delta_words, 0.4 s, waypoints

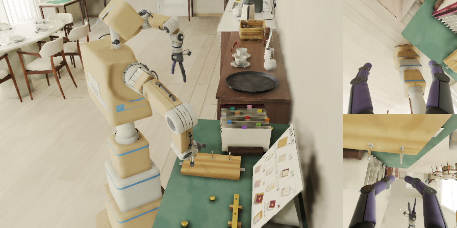R 65 896 1296, 17 48 86, -98 4 17, 20, tips 0 -18 146, 0 18 146. L 1 703 1732, 0 100 0, 46 0 -89, 126, tips 0 75 146, 0 -74 147. Base. Camera 1007, -3 48 88, 100 6 0

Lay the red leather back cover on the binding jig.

R right 1 down 1 near 1 tipaway 0 open 1t500500500i500500500 L right 2 near 1 tipaway 0 B496507507
